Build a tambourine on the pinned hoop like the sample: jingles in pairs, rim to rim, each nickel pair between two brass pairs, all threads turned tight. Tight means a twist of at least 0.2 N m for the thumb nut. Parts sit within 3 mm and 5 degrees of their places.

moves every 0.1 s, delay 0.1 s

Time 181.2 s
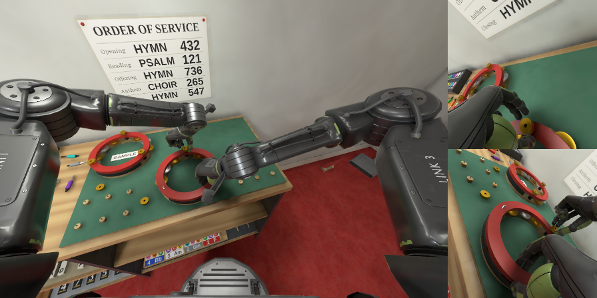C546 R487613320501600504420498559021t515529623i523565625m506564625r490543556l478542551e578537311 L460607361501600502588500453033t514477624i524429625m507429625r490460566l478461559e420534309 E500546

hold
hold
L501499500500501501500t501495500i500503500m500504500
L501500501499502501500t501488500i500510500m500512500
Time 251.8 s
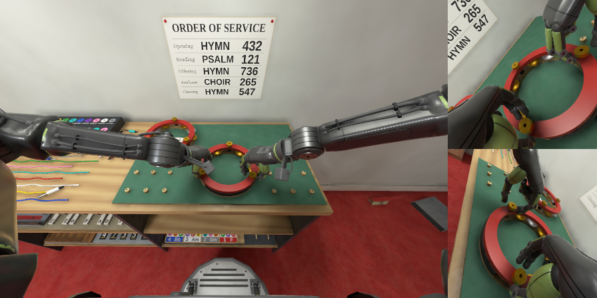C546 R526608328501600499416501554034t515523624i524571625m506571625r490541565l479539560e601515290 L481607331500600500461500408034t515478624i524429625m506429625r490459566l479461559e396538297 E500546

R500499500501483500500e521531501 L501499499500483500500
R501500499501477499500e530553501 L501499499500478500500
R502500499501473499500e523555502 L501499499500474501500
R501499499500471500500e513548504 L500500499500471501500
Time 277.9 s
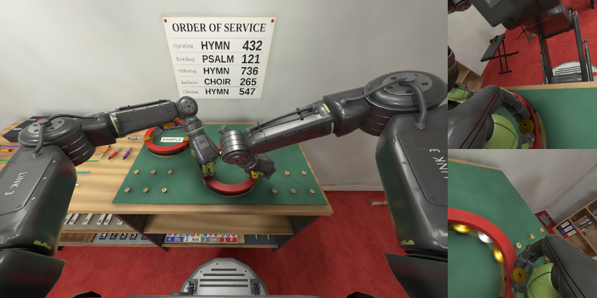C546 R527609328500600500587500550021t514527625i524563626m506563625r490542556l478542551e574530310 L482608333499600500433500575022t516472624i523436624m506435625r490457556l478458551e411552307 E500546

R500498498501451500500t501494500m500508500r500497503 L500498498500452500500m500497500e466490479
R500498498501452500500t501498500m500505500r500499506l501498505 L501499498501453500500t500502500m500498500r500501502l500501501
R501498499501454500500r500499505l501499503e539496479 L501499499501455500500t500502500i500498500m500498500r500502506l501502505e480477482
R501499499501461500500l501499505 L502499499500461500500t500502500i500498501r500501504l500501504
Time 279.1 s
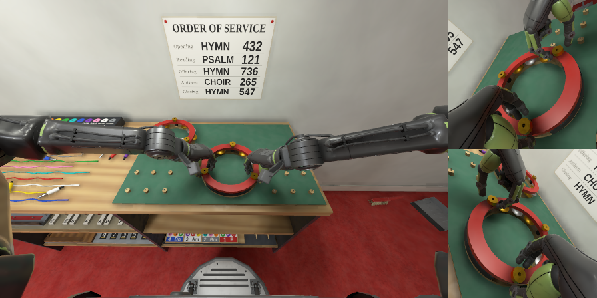C546 R527609328501600500439501579034t514522624i524571626m507572625r490540566l478539559e607525290 L483608332500600499434499425033t515477624i523429625m506429625r490460566l479462559e394539296 E500546

R499499499500482500500 L500499500500481500500
R500499499500482500500 L500499499500482500500
R500499500501482500500e486481501 L500500499500483500500e512499509
R500498501501484500500e499500501 L500499499501483500500
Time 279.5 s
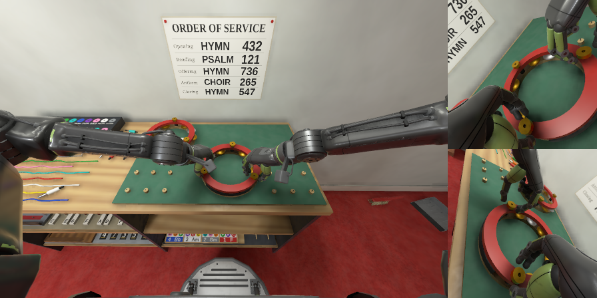C546 R527609328501600500418501558034t515522624i524571626m507572625r490540566l478539559e604518289 L483608332501600499459499409033t515477624i523429625m506429625r490460566l479461559e397540299 E500546

R500498500501484500500 L500499499500483501500
R500499499500483500500e520535500 L501499499500484501500
R501500499500483500500e518537500 L501499499500484500500
R501500499501483500500e512533501 L500499499500484500500
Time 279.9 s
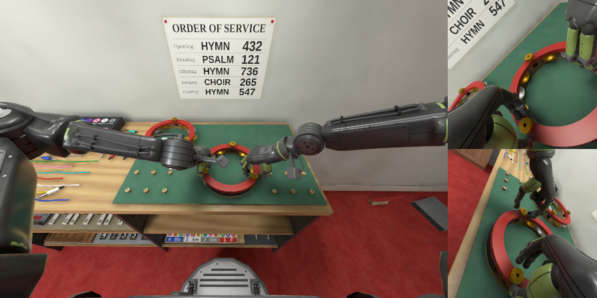C546 R527609328501600500406500535034t514522624i524571626m507572625r490540566l478539559e608524289 L483608332501600500484500401033t515477624i523429625m506429625r490460566l479461559e403540302 E500546

R500499499501479500500e508533503 L499499499500480500500
R499499499501469499500e500539510 L499499498500469500500
R500499499501459499500 L500499499500459501500
R501500500500454500500 L501500499500455501500e542501516
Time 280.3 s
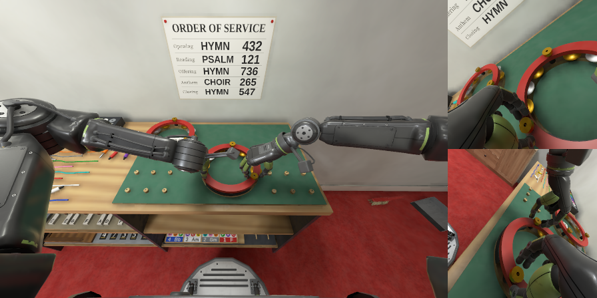C546 R527609328501600501400501500034t514522624i524571626m507572625r490540566l478539559e611540291 L483608332501600500519499402033t515477624i523429625m506429625r490460566l479461559e412541307 E500546

R499499500500457500500 L501499499500458500500e541489511
R498499498501474500500 L500498499501474501500
R499499498501491500500 Le509495502
L498499498500499500500
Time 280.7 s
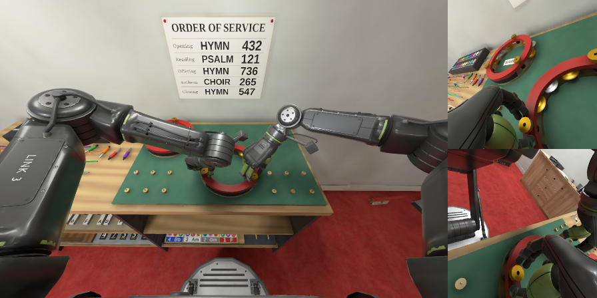C546 R527609328500600501416500446034t514522624i524571626m507572625r490540566l478539559e603546298 L483608332501600500568500427033t515477624i523429625m506429625r490460566l479461559e426539312 E500546

L499499499
Rt501507500i500492500m500493500 Lt500494501i500507500m500507500
R499500499500501499500t501512500i500487500m500489500 L500501500499501500500t500490501i500512500m500512500
R499500498499503499500t500512500i500493500m500488500 L500501500499503500500t500489500m500511500
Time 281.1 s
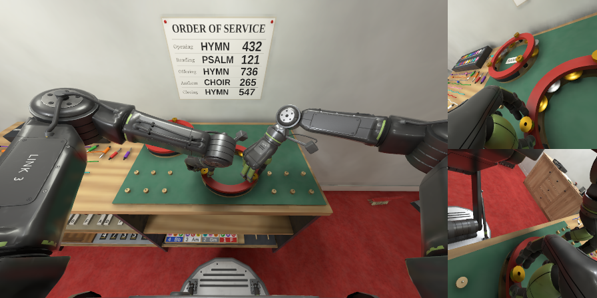C546 R527609328500600501417500445031t515524624i524569626m507570625r490540566l478539559e603546299 L483608332501600500569500428030t515476624i523431626m506430625r490460566l479461559e427539312 E500546

R500500498499507499500t500500499i499498499m500501500 L500501499500507500500t500500499i500500499m500499499
R500500498500514500500t501506497i499497498m500502499r500501498l501500499 L500500498500514500500t501495497i499499498m500499498r500500498l500499498
R500500498500531500500t502512496i499495498m499499498r500500497l501500497 L499500499500531500500t501489496i499502498m500502497r500500497l501500497e476493492
R500499499500544500500t502509498i499497499m500499499r500500497e522487478 L499499499500544499500t500490497i499504499m500504498r500500497l501499497
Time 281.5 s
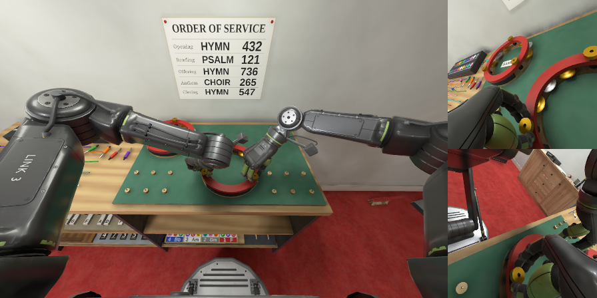C546 R527610327501600500410501455021t514528624i524564625m507564625r490540565l479539559e605546297 L483609332500600500560499420021t516471624i523436625m506434625r490460565l478461559e425538311 E500546

R499498498500542501500t503507498i499496499m500499499r500500497l501500497e517479480 L498499499500543499500t499493498i500503499m500503499r500500497l501499497
R498498498500536501500t504508498i499494498m500497499r500500497 L498499499500537500500t499492498i500504499m500504499r500500497
R499499499500533500500t504510497i499493498m500496498r500500497l500500498 L498499500500533500500r500500497l500500498
R499499499499530500500r500500497l500500498 L499499500500530499500t499490498i499506499m500506499r500500497l500500498e473498485
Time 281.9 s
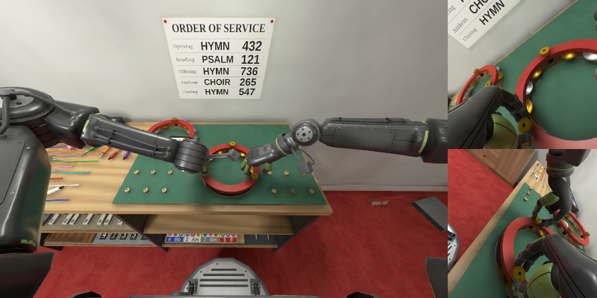C546 R527610328501600500401501515019t514530624i524564625m506564624r490540561l479539556e612538289 L483609332500600499503499400019t516469623i523436625m506435624r490460561l479460555e410536306 E500546

R499498498499528500500t503512497i499491498m500495499l500500498e499487497 L499499500500528499500l500499498
R499498497499527500500m500496499r500501498l500501498e504505497 L499499500500527499500t499489497m500506498r500499498l500499498
R499499498500527500500r500501498l500501498 L499499500500526500500m500505498r500499498
R500499499500528500500 L499500499500528500500t499490497i500504499l500499499e490492490
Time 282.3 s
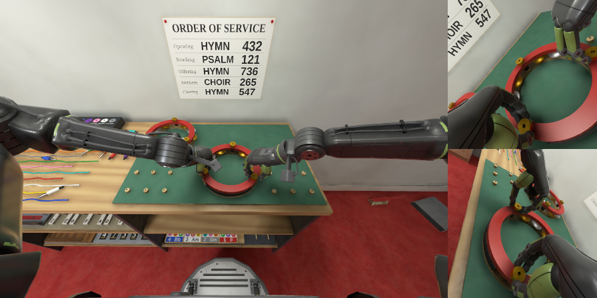C546 R528610327501600499417501555018t514530624i524564626m506563624r490540558l479540553e613533287 L483608332500600499459499409019t516470624i523438625m506436625r490460558l479459552e400535299 E500546

R500499499499530500500 L499500499500530500500t499489497r500499499
R500500500499531500500t504512497r499501499l500501499 L499500499499530500500t499487496i500505499m500505498e498486494
R500499500500530500500 L500500499499530499500r499499499
R500499500500528500500 L500500500500528499500r499499499e498501499
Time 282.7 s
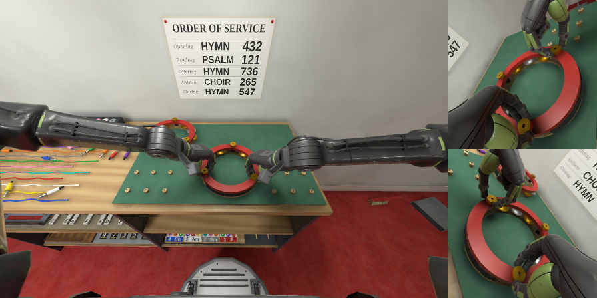C546 R527610327500600499449501586018t514530624i525564626m507563624r490541557l479541552e612537290 L483608332499600499424498435018t516470624i524438625m506436625r490458557l478458551e397530296 E500546

R499500500500527499500t504511497i498493498m499497499r500502499l500501500 L500500500501526500500r500499499e493520501
R500500500500526499500t504512497 L500500500501526500500e491533502
R500500500499527500500t504513497i498492498 L500500500500528500500e495537504
R500500500499534500500m500497499 L500500499499534500500e501544507
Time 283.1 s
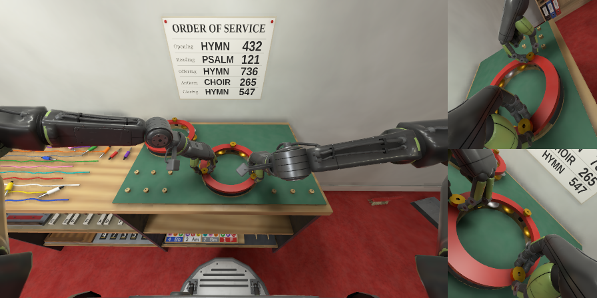C546 R527610328500600500483500598018t514530624i524564626m506563624r490543556l478542551e605538297 L482609333499600500406499465018t516470624i524438625m506436624r490458556l478458551e395536296 E500546

R500500500499540499500 L500500499499540500500e509542512
R500501500499546499500 L500500499500546500500
R500501500499551500500e457503522 L500500499500552500500
R501501499498553500500e454486517 L500500499499554500500
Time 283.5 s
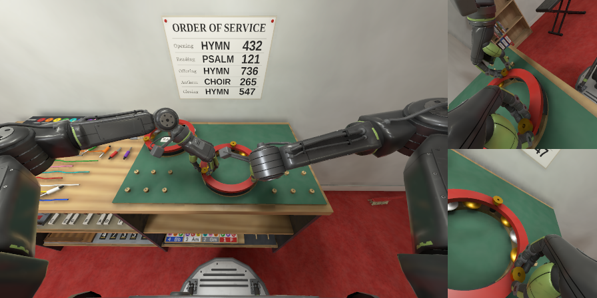C546 R527609328499600500536500593018t514529624i524563626m506562624r490543556l478542551e591540307 L482608333499600500402499518018t516470624i524438625m506436624r490457556l478458551e399551301 E500546

R501501499498554499500e454472511 L501500499499554500500
R500501499499541499500e467480506 L501499499499541500500
R500501499500519499500 L501499498500519500500
L501499498500505501500
